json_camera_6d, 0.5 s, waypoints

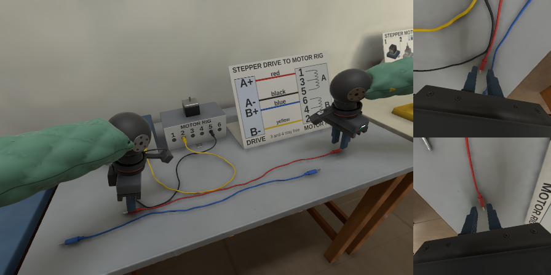R 439 16 609, 32 72 62, -29 -55 79, 22. L -194 167 479, -18 84 52, 27 55 -79, 22. Camera 444, -7 -81 -58
{"right": {"position": [0.439, 0.016, 0.609], "rotation": [-0.903, 0.429, -0.037, -0.291, -0.545, 0.786], "gripper": 0.022}, "left": {"position": [-0.194, 0.167, 0.479], "rotation": [0.946, 0.002, 0.324, 0.270, 0.550, -0.791], "gripper": 0.022}}

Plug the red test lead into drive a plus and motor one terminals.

{"right": {"position": [0.442, 0.041, 0.626], "rotation": [-0.902, 0.429, -0.036, -0.291, -0.545, 0.786], "gripper": 0.022}, "left": {"position": [-0.193, 0.191, 0.495], "rotation": [0.962, 0.038, 0.270, 0.203, 0.561, -0.803], "gripper": 0.022}}
